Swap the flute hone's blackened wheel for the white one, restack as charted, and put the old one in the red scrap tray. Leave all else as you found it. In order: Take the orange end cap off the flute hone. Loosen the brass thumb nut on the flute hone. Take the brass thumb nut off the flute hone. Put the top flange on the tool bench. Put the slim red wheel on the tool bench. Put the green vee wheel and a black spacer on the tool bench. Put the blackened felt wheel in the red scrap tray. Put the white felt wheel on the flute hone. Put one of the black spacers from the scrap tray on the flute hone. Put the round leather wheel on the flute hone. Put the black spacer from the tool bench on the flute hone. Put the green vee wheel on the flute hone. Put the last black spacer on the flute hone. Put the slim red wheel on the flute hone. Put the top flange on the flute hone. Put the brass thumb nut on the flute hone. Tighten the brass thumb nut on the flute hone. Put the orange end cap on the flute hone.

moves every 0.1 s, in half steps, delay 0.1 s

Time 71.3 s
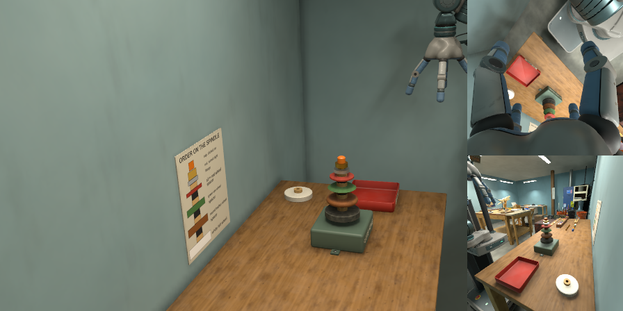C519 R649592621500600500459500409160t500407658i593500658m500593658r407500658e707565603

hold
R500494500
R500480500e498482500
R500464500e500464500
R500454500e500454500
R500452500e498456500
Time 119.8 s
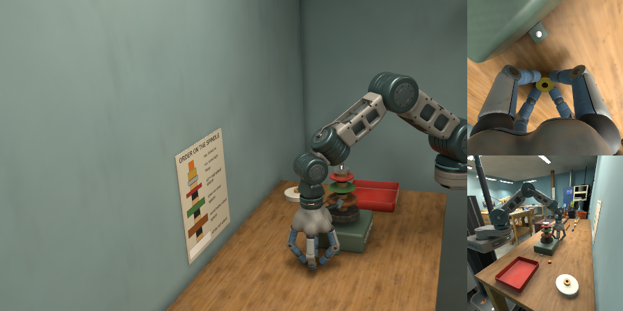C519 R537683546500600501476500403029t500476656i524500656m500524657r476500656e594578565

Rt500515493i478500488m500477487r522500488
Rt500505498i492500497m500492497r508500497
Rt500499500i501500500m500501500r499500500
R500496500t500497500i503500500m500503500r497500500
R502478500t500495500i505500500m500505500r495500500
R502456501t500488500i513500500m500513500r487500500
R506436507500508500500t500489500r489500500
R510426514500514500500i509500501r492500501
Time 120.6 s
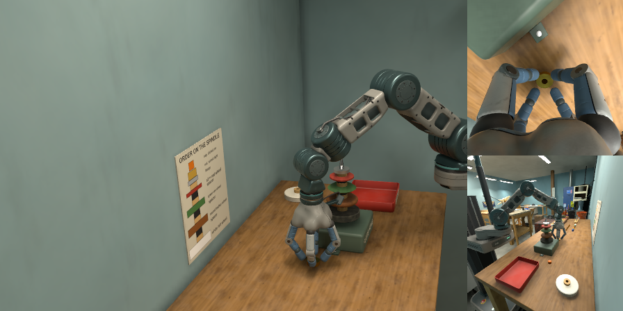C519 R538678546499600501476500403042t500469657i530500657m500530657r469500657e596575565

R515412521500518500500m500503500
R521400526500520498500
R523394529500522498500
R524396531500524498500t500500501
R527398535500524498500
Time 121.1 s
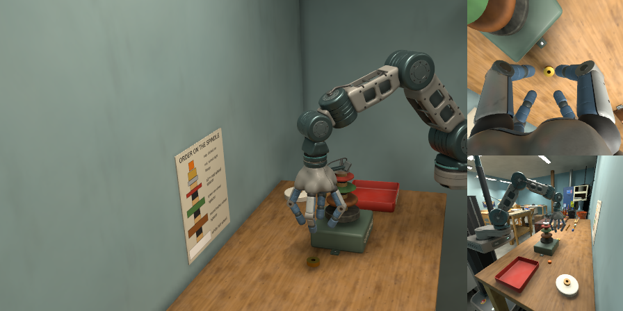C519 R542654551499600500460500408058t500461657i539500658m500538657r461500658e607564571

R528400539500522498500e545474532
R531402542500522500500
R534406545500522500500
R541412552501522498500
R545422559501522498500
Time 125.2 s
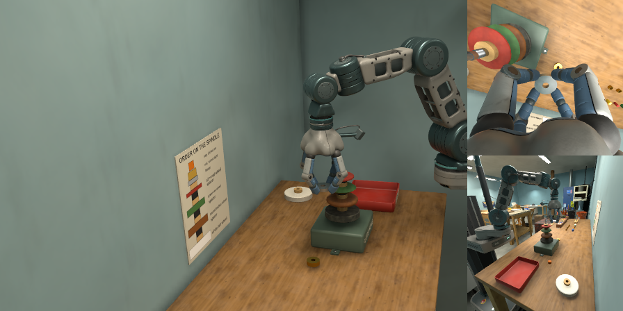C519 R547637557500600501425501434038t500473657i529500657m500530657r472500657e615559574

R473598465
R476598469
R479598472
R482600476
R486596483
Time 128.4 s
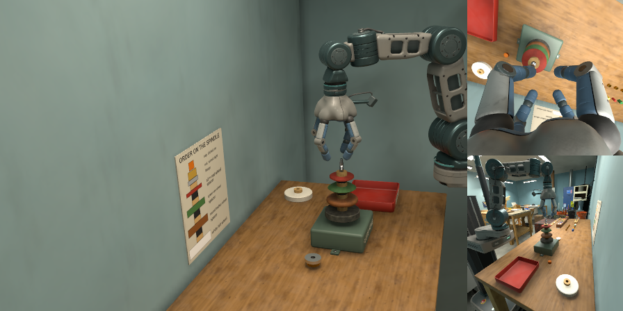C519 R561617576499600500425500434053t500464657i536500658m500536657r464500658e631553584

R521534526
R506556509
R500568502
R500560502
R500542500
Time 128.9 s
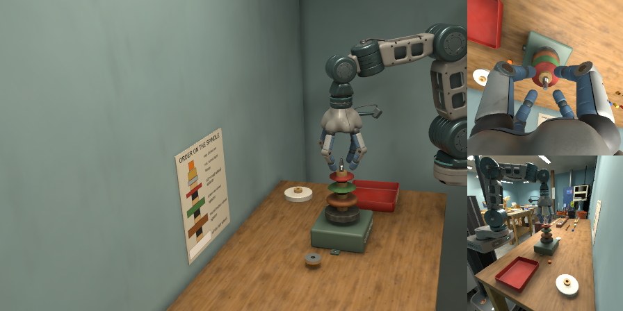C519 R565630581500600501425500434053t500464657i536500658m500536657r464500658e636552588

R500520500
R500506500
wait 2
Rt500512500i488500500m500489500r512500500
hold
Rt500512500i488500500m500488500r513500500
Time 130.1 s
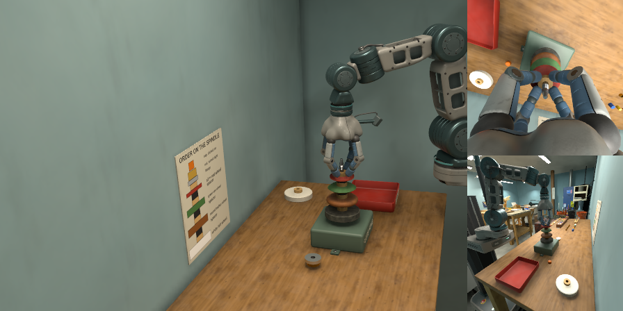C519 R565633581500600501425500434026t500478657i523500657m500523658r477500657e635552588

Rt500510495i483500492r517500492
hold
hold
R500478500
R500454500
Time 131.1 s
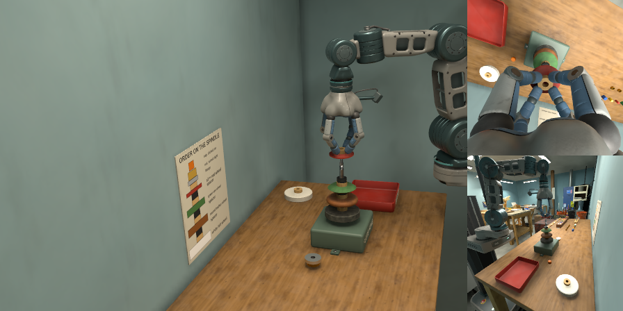C519 R565616581499600501425500434024t500479656i522500657m500522657r478500657e637552587

R503500436
R505530417
R504560415
R504580421
R504588431
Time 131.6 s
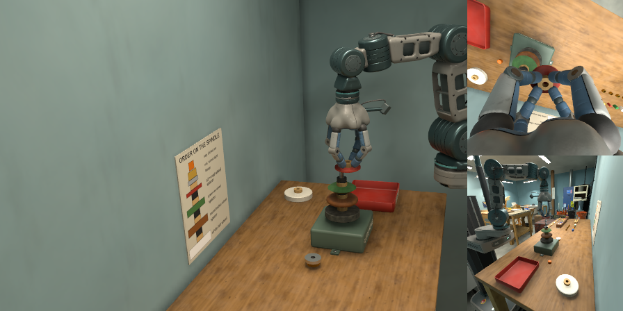C519 R566623562500600501425501434024t500479656i522500657m500522657r479500657e635552581

R504594439
R503598444
R502600450
R501602454
R502604458
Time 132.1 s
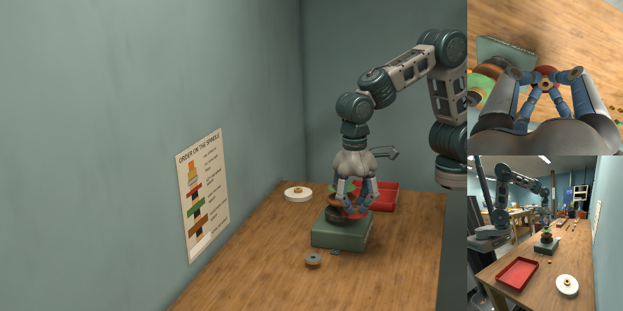C519 R566649547500600501425501434024t500479656i522500657m500522657r479500657e628554573

R503606462
R502604467
R502598473
R500576484
R499550494
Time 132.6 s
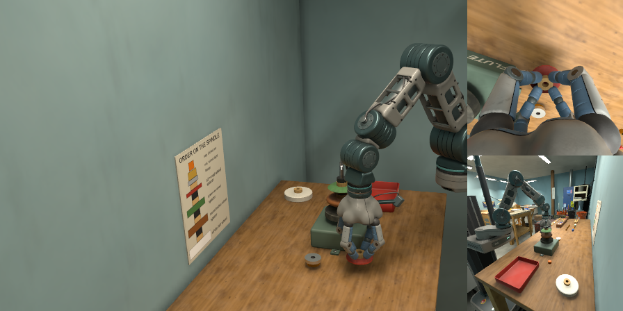C519 R567674538500600501425501434024t500479656i522500657m500522657r479500657e614560562

R500524500
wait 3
Rt500504498i492500496m500492496r508500496
Rt500499500i501500500m500499500r501500500
Rt500498500i502500500m500502500r498500500
R500496500t500496500i504500500m500504500r496500500
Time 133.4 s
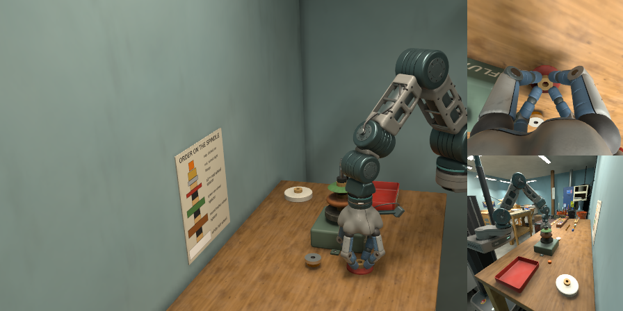C519 R567681537500600501425500434026t500478656i523500657m500523657r478500657e610563560

R500480500t500493500i507500500m500508500r492500500
R499458502t500492500i507500500r492500500
R499436513t500494501
R500420525
R498406535
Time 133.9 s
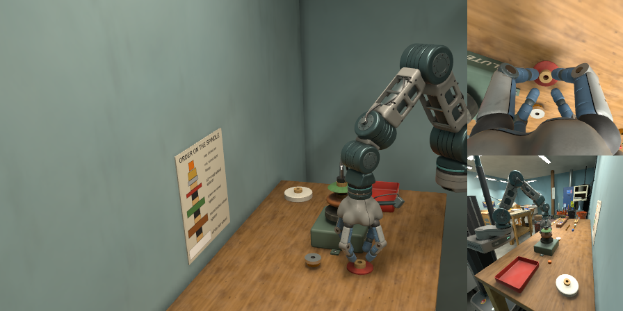C519 R567675538500600501425500434041t500470656i530500657m500530657r470500657e615560563

R497398540
R498396544e547482550
R497396548
R497398554
R497402556
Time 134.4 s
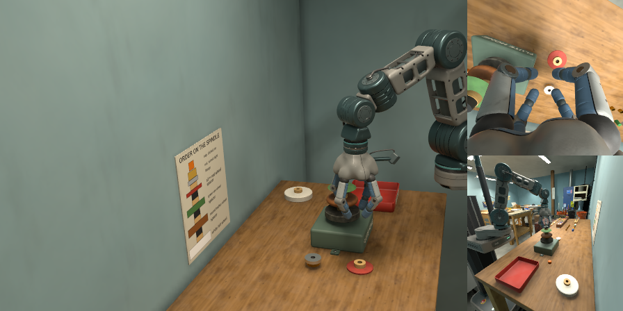C519 R566646549499600500425500434044t500468657i531500657m500532657r468500657e628554575

R496406561
R496410569
R495420581
R494436588
R495470583
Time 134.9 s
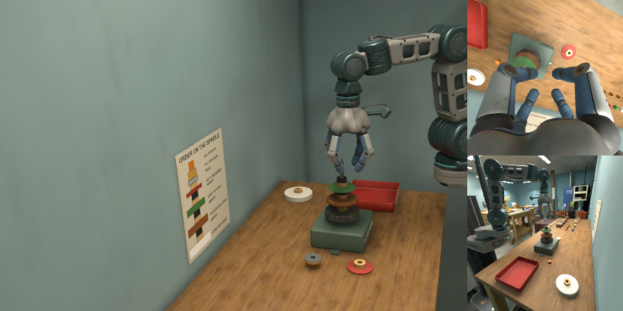C519 R566622567499600500425500434044t500468657i531500657m500532657r468500657e636552583

R496506569
R498542542
R497568515
R498584500
R500590498
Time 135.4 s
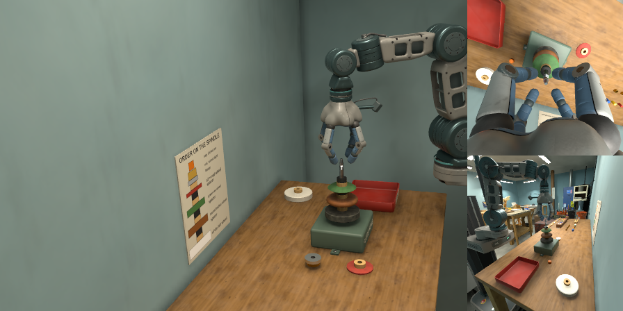C519 R565626581500600500425500434044t500468657i531500657m500532657r468500657e636552588

R502570500
R502542501
R500518500
R500506500
hold
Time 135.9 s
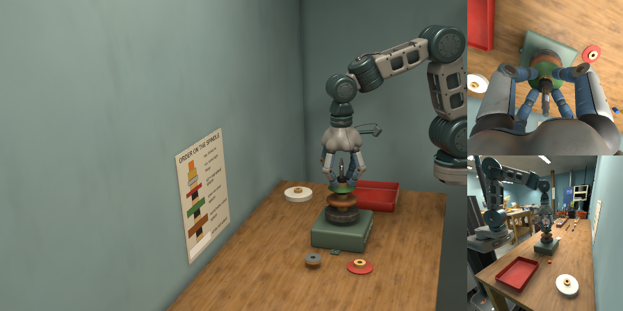C519 R565641581500600501425500434044t500468657i531500657m500532657r468500657e633553588

hold
Rt500506500i495500500m500495500r505500500
Rt500512500i489500500m500489500r511500500
Rt500512500m500489500r511500500
Rt500505500i489500500m500489500r511500500
Ri501500500m500501500r505500500
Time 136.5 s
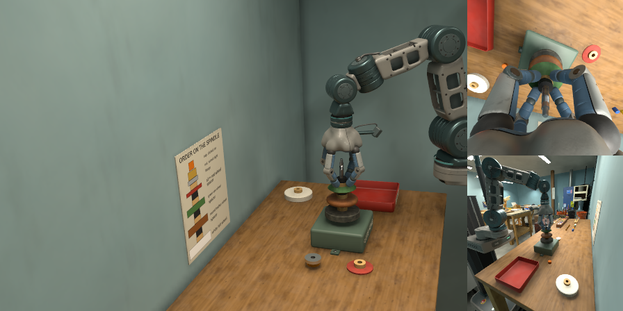C519 R565641581500600501425500434027t500478658i524500657m500524657r476500657e633553588

Rt500505497i495500497m500494496r505500497
Rt500510495i488500493m500487493r512500493
Rt500511495i483500492m500483492r514500492
Rt500509496i487500494m500487494r511500494
hold
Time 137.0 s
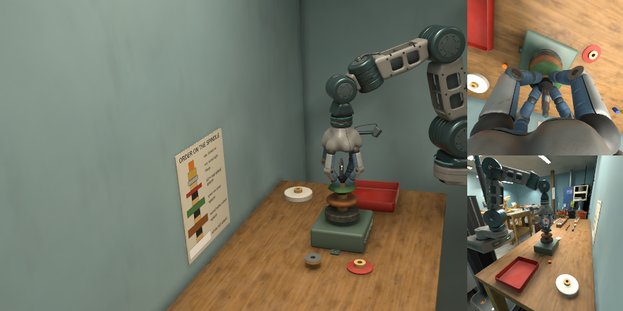C519 R565641581500600501425500434024t500479657i522500657m500523657r479500657e633553588

Rm500486494r511500494
Ri487500494r512500494
hold
R500496500t500509496i486500493m500485493r513500494
R500480500
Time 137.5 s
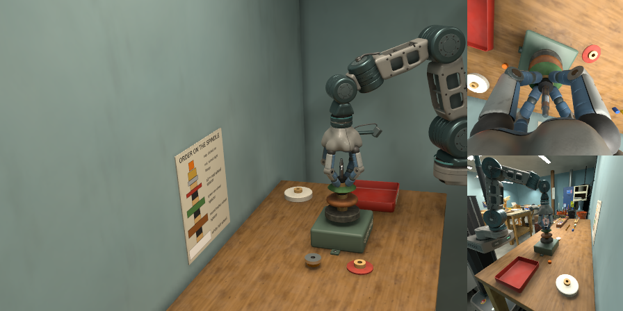C519 R565641581500600501425500434024t500479657i522500657m500523657r479500656e633553588

R500458500t500510496i485500493
R500430500m501484493r514500494
R500408500
R500404500t500511495i483500492m501482492r516500493
R500414500m501482491r516500492
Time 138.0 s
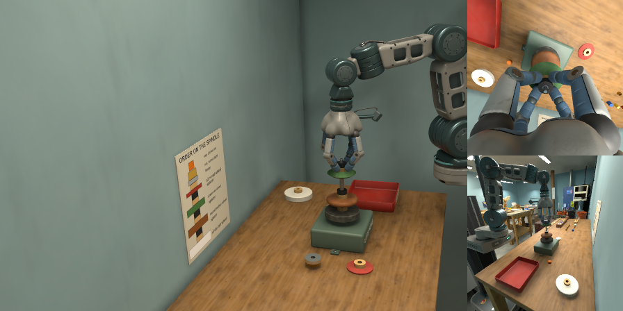C519 R565627581499600501425500434024t500480657i522500657m500523657r479500657e636552588

R498440500m501482491
R491466504m501482491
R465486517
R438500531
R419524540
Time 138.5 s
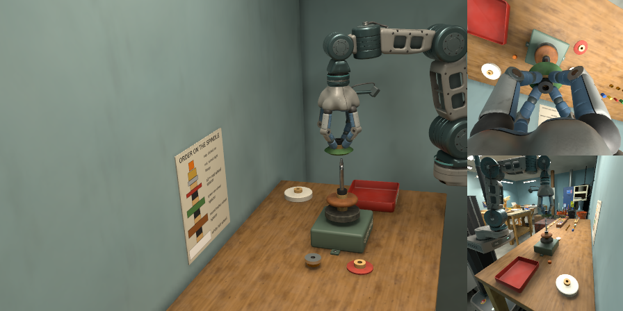C519 R562613583500600501425500434024t500480657i522500657m500522657r479500657e633553587

R414544543
R419564540
R430580535
R443594528
R454600523
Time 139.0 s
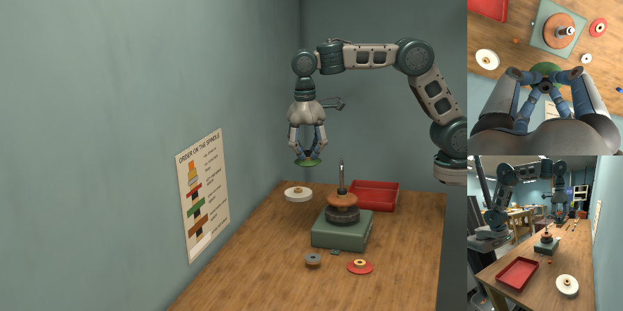C519 R543623592501600501425501434024t500480657i522500657m500522657r479500657e613561590

R463606517
R472610513
R480612511
R485612508m501482491
R491612504m501482491
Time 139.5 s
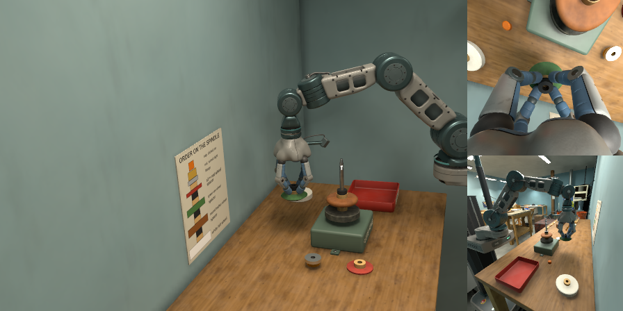C519 R532654598501600501425501434024t500480657i522500657m500522657r479500657e601570593

R494608501m501482491
R498584500m501482491
R502558500m502482491
R501528498m502482491
R500508498m502482491
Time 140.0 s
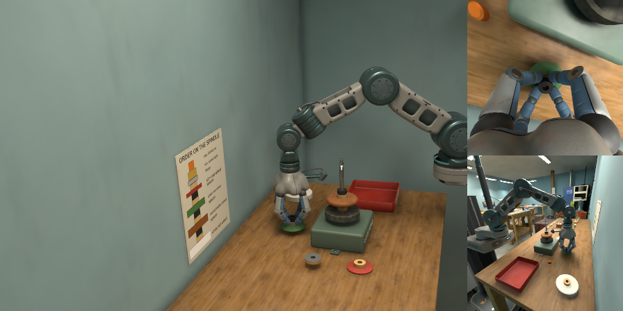C519 R530679599500600501425501434024t500480657i522500657m500522657r479500657e593579594

Rm502482491
Rm502482491
Rt500508496i487500494m501486493r512500494
Rt500503499i496500498m500495498r504500498
Rt500499500i501500500m500501500r499500500
Rt500497500i503500500m500503500r497500500
R500496500t500495500i505500500m500505500r495500500
R500478500t500481500i518500500m500517500r482500500
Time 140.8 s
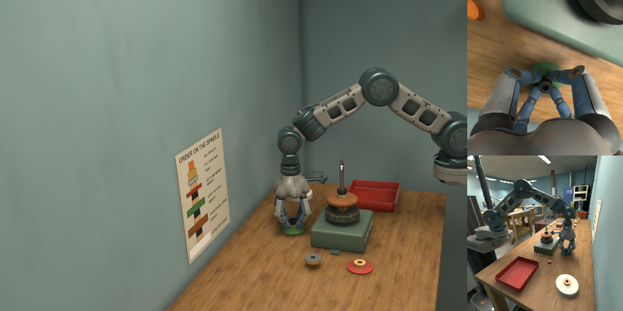C519 R530679598500600501425500434029t500477657i524500657m500525657r477500657e593579594

R502458500t500471500i528500500m500528500r472500500
R505448497500506500500t500464500i536500500m500536500r464500500
R511444493500512500500t500463500i539500500m500539500r461500500
R519432485500522500500t500463500i540500500m500540500r460500500
R528418479500532500500t500472501i534500500m500534500r465500500
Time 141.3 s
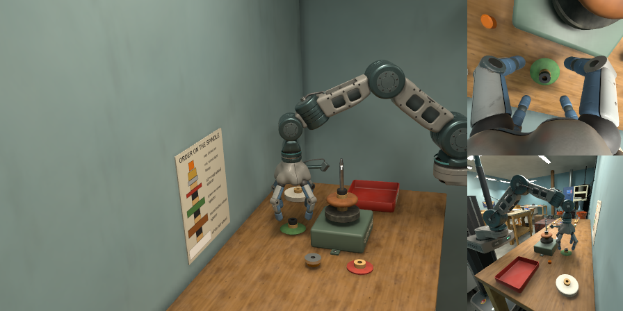C519 R532667597499600501421500439114t500433658i565500658m500566658r435500658e597574593

R535410475500536498500t500480499m500522499
R537410473500536498500t500490499
R539412472500536498500
R542414469500536498500
R546418468500536498500
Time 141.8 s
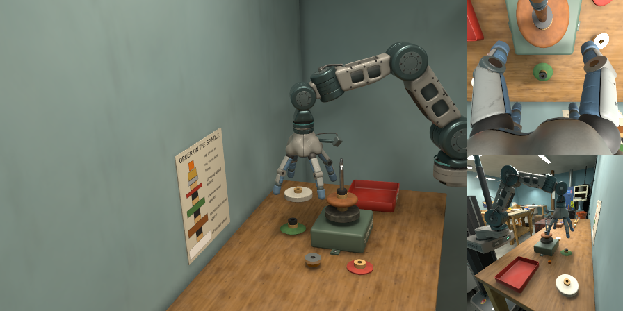C519 R540646591500600501407500465160t500407657i593500658m500593658r407500658e610562589

R549420466500538498500
R553424463500538498500
R556428458500536500500
R561436454500536500500
R566446451498536499500
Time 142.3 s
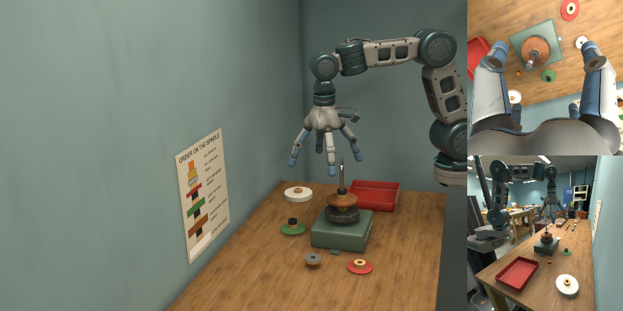C519 R555623580499600501400499502160t500406657i593500658m500594658r406500658e626554584

R570466448498536499500
R568486451500532498500
R550512461500524498500
R528538479500514498500e517498504
R509568494500506498500
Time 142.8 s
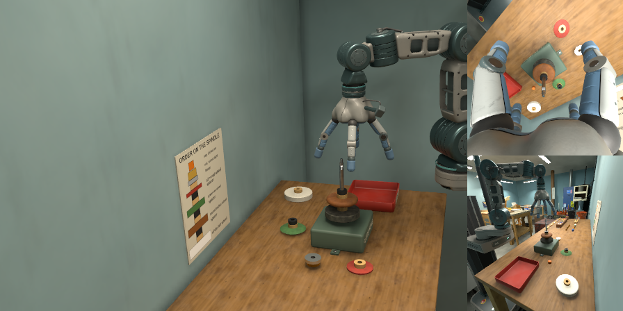C519 R571619568499600501404499529160t500406657i593500658m500594658r406500658e642551580

R502590500
R500602500
R500606500
R500606502
R500602500
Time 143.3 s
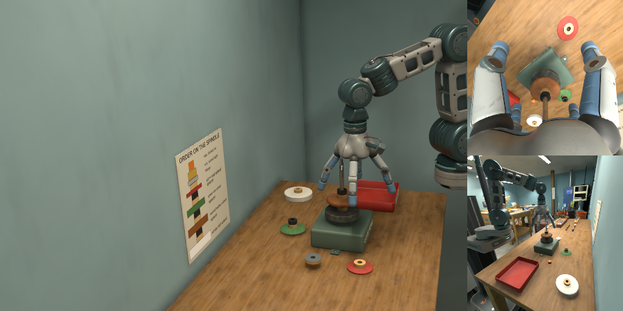C519 R571645568501600501405500531160t500406657i593500658m500594658r406500658e637552580

R500586500
R500566500
R500542502
R500524502
hold
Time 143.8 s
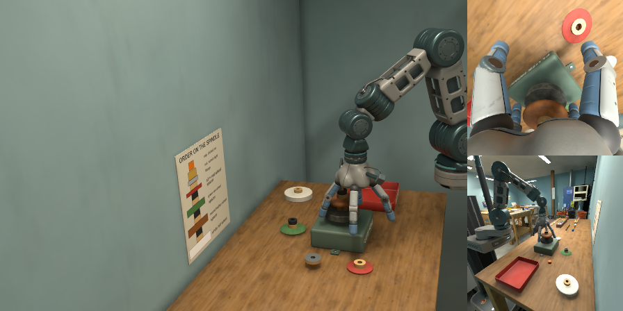C519 R572663568500600500405500531160t500406657i593500658m500594658r406500658e627553578

R500502500
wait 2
Rt500512500i488500500m500488500r512500500
hold
Rt500511499i489500499
Rt500511499i490500499m500490499r509500499
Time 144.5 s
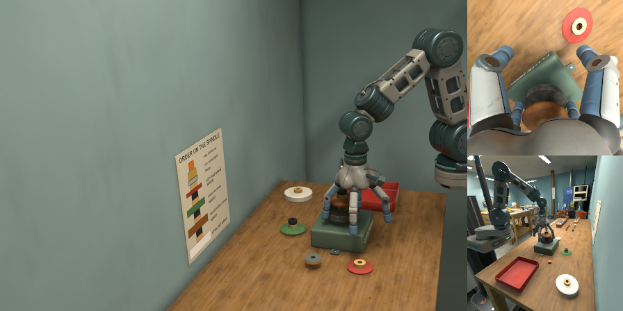C519 R571664568500600500405500531147t500417658i583500658m500584658r416500658e627554578

Rt500505500i491500499m500502499r509500499
Rt500506500i495500500r498500500
Rt500504501i497500501m500494501r504500501
Rt500514501i482500502m500475503r520500503
Rt500525500i463500499m500456501r541500500
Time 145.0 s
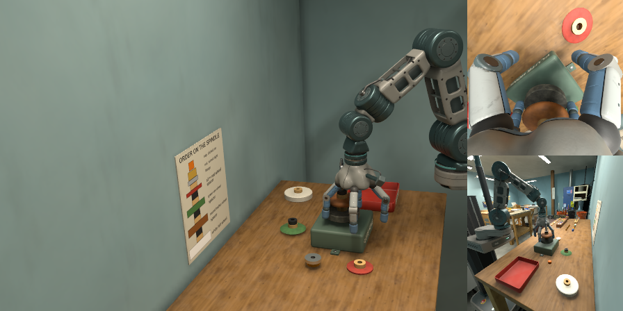C519 R571664568500600500405500531136t500427658i574500658m500582657r419500658e627554578

Rt500532497i451500493m500445496r555500496
R501492498t500489499i513500498m500494499r506500499
R501478498m500493500r506500500
R501452498m500492499r507500499
R502424500m500489500r510500500
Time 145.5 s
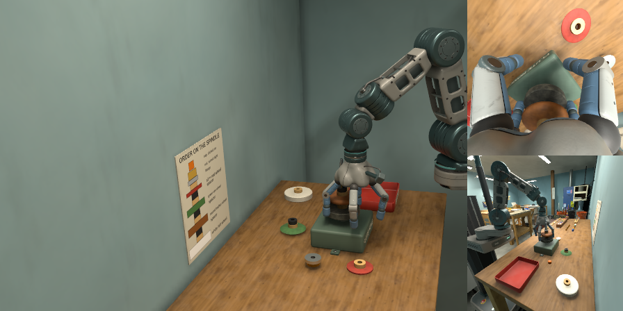C519 R571661568500600500405500531131t500431658i564500658m500580657r420500657e628553578

R502404500m500488501r512500501
R500392498i502500500m500487501r513500501
R500388498m500485501r514500501
R501386498m500484502r515500502
R501396498m500483502r516500502
